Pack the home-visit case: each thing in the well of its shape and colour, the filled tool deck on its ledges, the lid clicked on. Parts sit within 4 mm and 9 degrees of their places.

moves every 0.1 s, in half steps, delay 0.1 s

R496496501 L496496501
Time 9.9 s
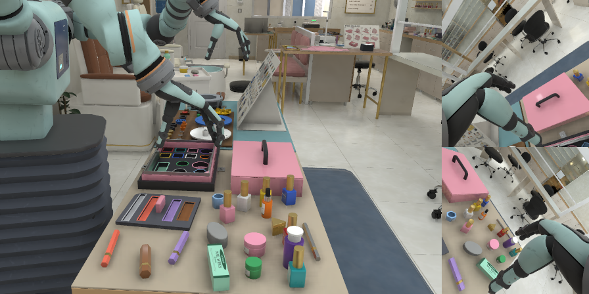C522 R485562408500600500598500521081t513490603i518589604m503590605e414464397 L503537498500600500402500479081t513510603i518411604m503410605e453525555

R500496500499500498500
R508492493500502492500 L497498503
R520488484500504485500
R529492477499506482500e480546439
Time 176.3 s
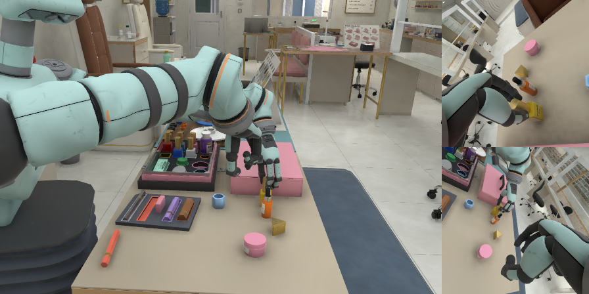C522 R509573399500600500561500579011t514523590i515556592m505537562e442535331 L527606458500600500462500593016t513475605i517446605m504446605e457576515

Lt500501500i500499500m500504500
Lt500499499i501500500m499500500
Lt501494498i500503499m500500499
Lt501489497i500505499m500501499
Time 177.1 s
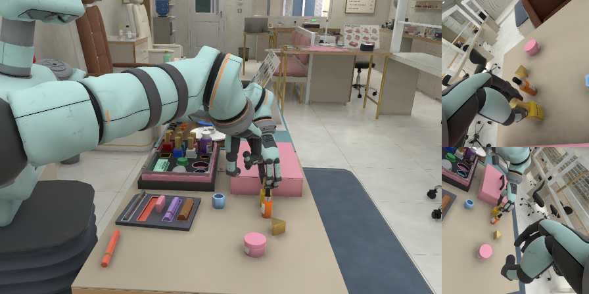C522 R509573399500600500562500579011t514523590i515556592m505537562e442535331 L527606458500600500462500593012t513472604i518447605m504448605e457576515

Li500505498
L495496504t501492498
Li500506499
hold
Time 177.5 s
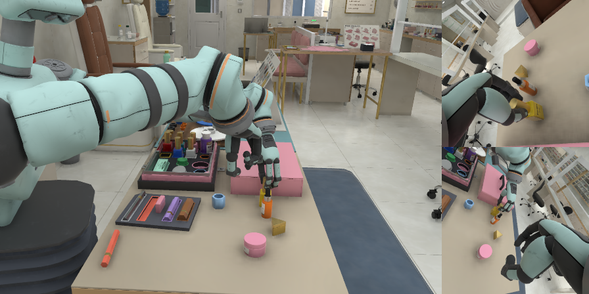C522 R509574399500600500561500579011t514523590i515556592m505537562e442535331 L527606458500600500462500593012t513472604i518447605m503448605e457576515

hold
Lt500491498
Lt501491498
hold
L496496501t502492497
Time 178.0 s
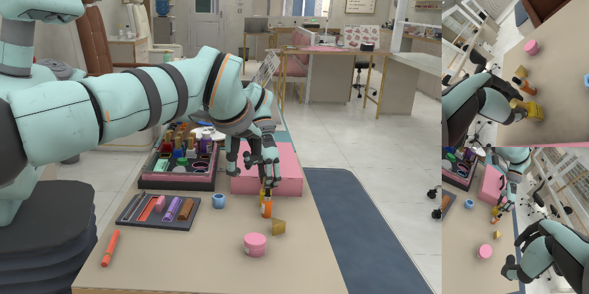C522 R509573399500600500562500579011t514523590i515556592m505537562e442535331 L527606458500600500462500593012t512472605i518448605m503448605e457576515

hold
hold
Lt501492498
hold
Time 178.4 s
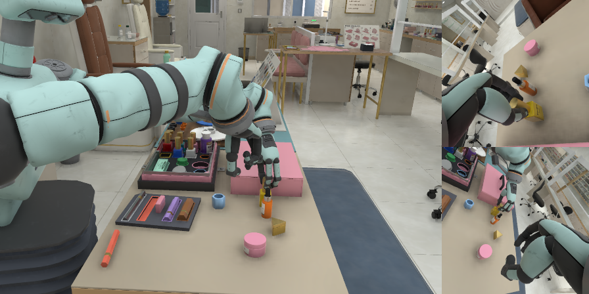C522 R509574399500600500562500579011t514523590i515556592m505537562e442535331 L527606458500600500462500593012t513472604i518447605m503449605e457576515

hold
hold
hold
L497480503
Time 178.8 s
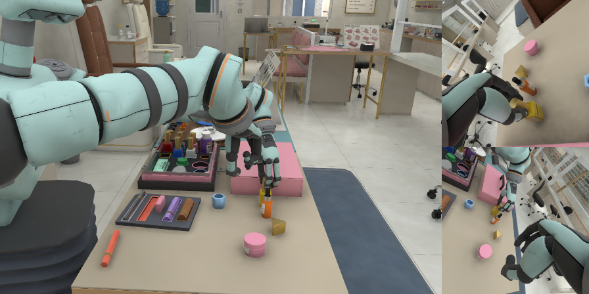C522 R509573399500600500561500579011t514523590i515556592m505537562e442535331 L527606458500600500462500593012t513472604i518447605m503449605e457576515

L495462504t500492498
L486448510
L476438519
L462434536501500502500
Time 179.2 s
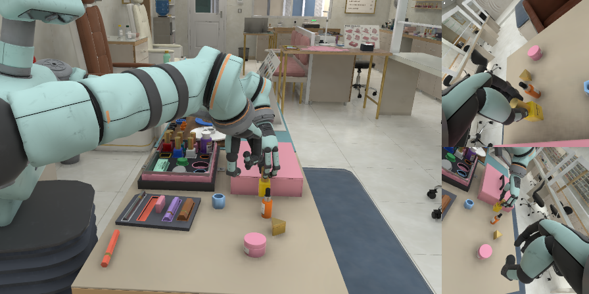C522 R509574399500600500561500579011t514523590i515556592m505537562e442535331 L525598459501600500462500593012t513472605i518448605m503449605e458573517

L448436550
L439446561501500504500
L432454567
L428462569501500504500
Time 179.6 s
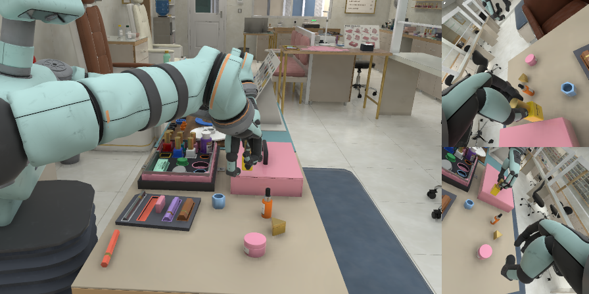C522 R509573399500600500561500579011t514523590i515556592m505537562e442535331 L514585471500600501462499592012t513472605i518448605m503449605e455571531

L426470569
L427478571502500506500
L427482573
L425486573502500506500
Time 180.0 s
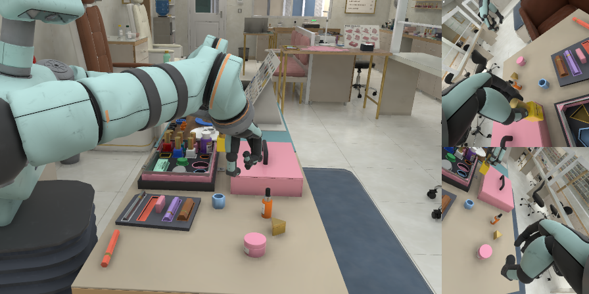C522 R509573399500600500561500579011t514523590i515556592m505537562e442535330 L498580486499600502461498592012t513472605i518448605m503449605e447570549

L425492572
L425494572e437502564
L425496573502500506500e432502559
L425498573
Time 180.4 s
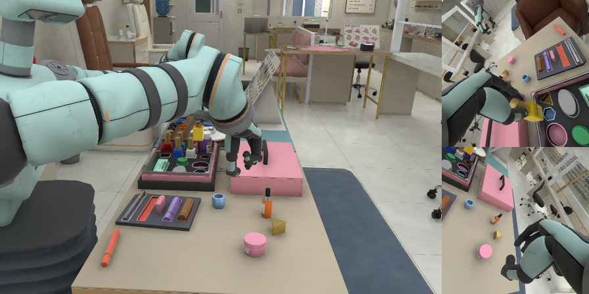C522 R509574400500600500561500579011t514523590i515556592m505537562e442535330 L482579502497600502461497592012t513472605i518448605m503449605e434570566

L425498572502500506500
L429498570
L432498567501500504500
L441506556501500504500
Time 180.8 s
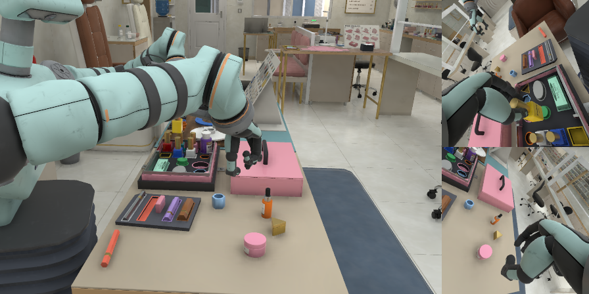C522 R509573400500600500561500579011t514523590i515556592m505537562e442535331 L467579517495600503461495592012t513472605i518448605m503449605e415568578

L453512545e439502520
L470518527501500504500
L485520515
L493510506
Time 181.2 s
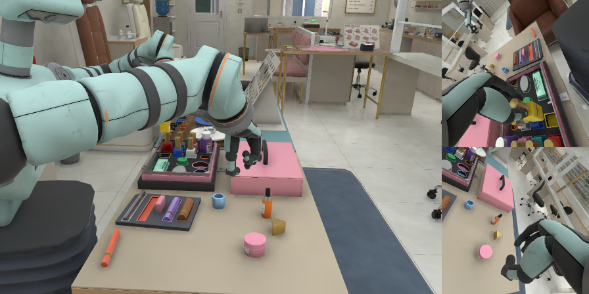C522 R509573400500600500562500579011t514523590i515556592m505537562e442535331 L458582525494600504461494592012t513472605i518448605m503449605e400568583

hold
L496498499
hold
L498500501
L498510501
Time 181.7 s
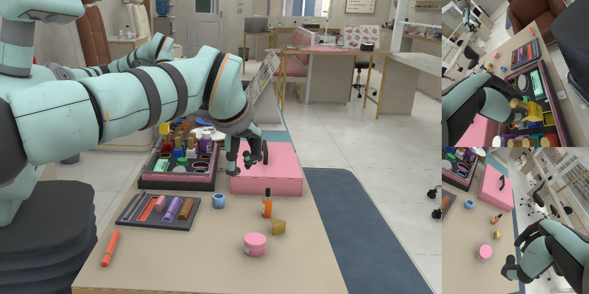C522 R509573400500600500561500579011t514523590i515556592m505537562e442535331 L458583526493600504461494592012t513472605i518448605m503449605e399568583

L498524499501500502500
L499536498
L499544498502498501500
L498544499502498501500
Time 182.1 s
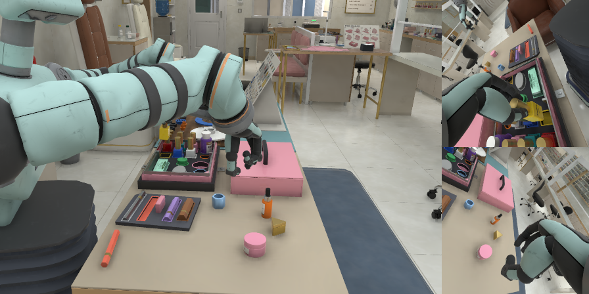C522 R509573400500600500562500579011t514523590i515556592m505537562e442535331 L458589526492600504461493592012t513472605i518448605m503449605e398571583

L496542499e496536493
L498532501
L498522501
L498514499
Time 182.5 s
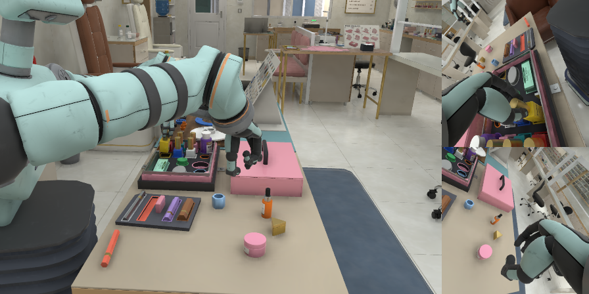C522 R509573400500600500561500579011t514523590i515556592m505537562e442535331 L458598526491599505460492591012t513472605i518448605m503449605e397578582

L498506499
L499502498
L501500498
L498500501497500497500
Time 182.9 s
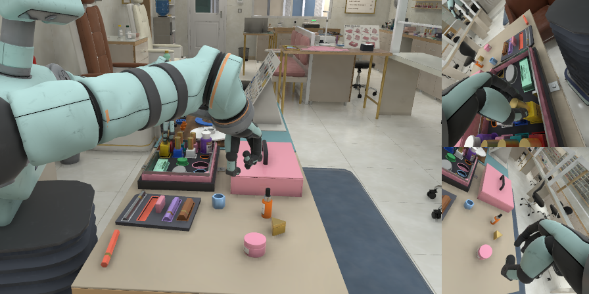C522 R509573400500600500562500579011t514523590i515556592m505537562e442535331 L458601525491599505460492591012t513472605i518448605m503449605e397580581

L495502504492500494500
L491504507490500493500
L490504507491500492500
L493502504496500493500
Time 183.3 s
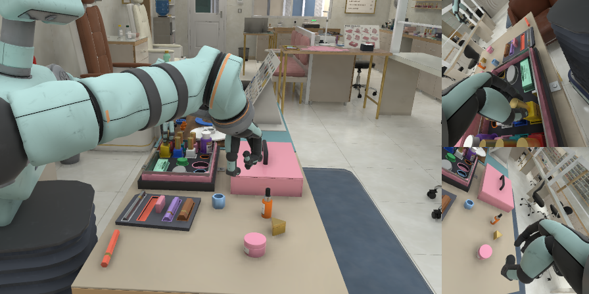C522 R509573400500600500561500579011t514523590i515556592m505537562e442535331 L458602526495600500460498592012t513472605i518448605m503449605e393583581

hold
hold
hold
hold
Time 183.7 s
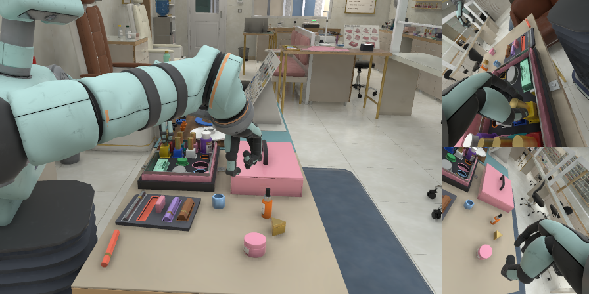C522 R509573400500600500562500579011t514523590i515556592m505537562e442535331 L457603526498600498460501592012t513472605i518448605m503449605e391585581

hold
L498498499
L499498498
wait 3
L498504501t501496499i500503499m500501499
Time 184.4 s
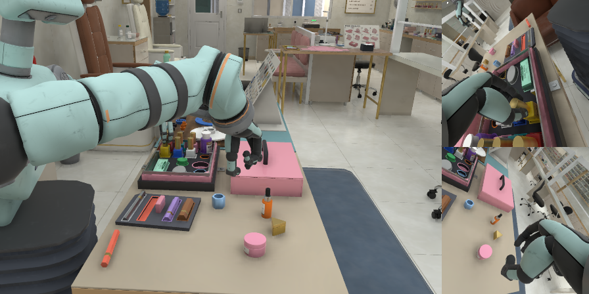C522 R509573400500600500562500579011t514523590i515556592m505537562e442535331 L457603526498600498460501592012t513472605i518448605m503449605e391585581

L498508501t501500500i500501500m500501500
L498506499t500501500i500499500m500499500
L496500499t500501500i500498500m500498500
Lt500502500i500497500m500497500
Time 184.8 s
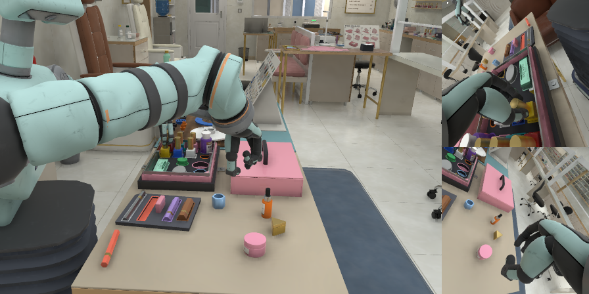C522 R509573400500600500562500579011t514523590i515556592m505537562e442535331 L457605526498600498460501592014t513474605i518447606m503448605e391586580

L498494501t500503500i500497500m500497500
L498482501t500505500i500497500m500496500
L499468498
L505456488500502500500
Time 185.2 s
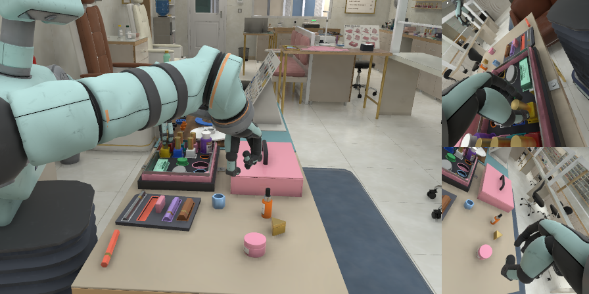C522 R509573400500600500562500579011t514523590i515556592m505537562e442535331 L457603526498600498460501592020t513477605i518443606m503445605e391585581

L512452476500504500500e543478498
L525460455501506498500e567490487
L536472436501510498500
L537486433501510498500
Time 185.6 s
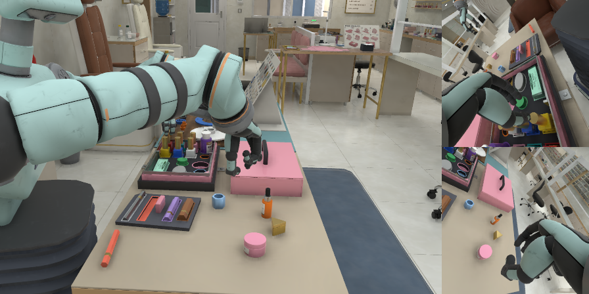C522 R509573400500600500562500579011t514523590i515556592m505537562e442535331 L461594521498600499462500593024t513479605i518442606m503443605e400580580

L533494441501508496500
L521502458499506496500
L509506474
L503504489
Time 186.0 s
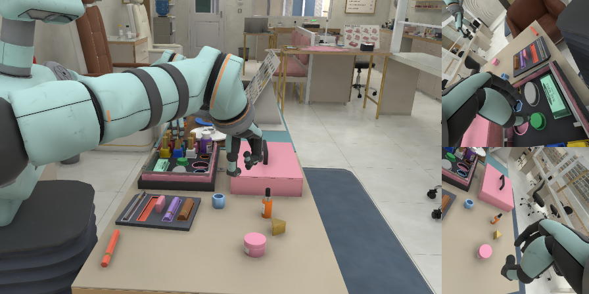C522 R509574400500600500561500579011t514523590i515556592m505537562e442535331 L468593508500600500469499595024t513479605i518442606m503443605e415581575

hold
hold
hold
hold
Lt500501500i500498500
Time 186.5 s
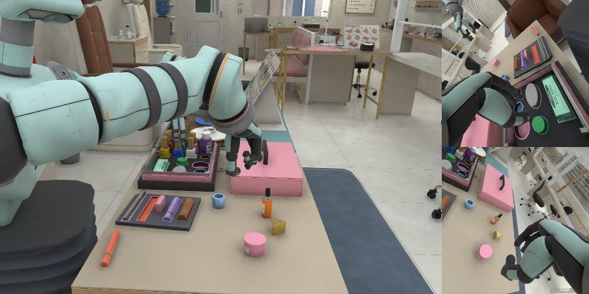C522 R509573400500600500562500579011t514523590i515556592m505537562e442535331 L469594507500600500469500595024t513479605i518442606m503443605e416582574

Lt500507501i499491502m500506497
Lt500518501i497480501m501518481
Lt500525500i496475499m501519468
Lt500524497i496478496m502512467
Lm501503479
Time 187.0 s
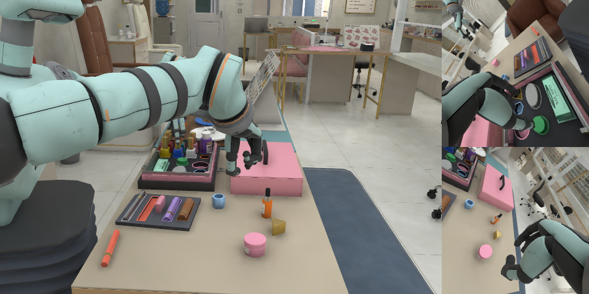C522 R509573400500600500562500579011t514523590i515556592m505537562e442535331 L469594507500600500469500595041t513495606i516423607m504460586e416582574

Lt500507498m501502491
Lm500501495
Lm500500496
hold
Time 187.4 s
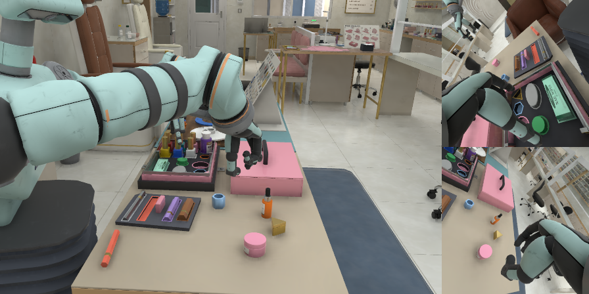C522 R509573400500600500562500579011t514523590i515556592m505537562e442535331 L469594507500600500469500595058t513510603i513414605m505464565e416582574

Le500484506
Le494454516
Le490434522
Le488430518
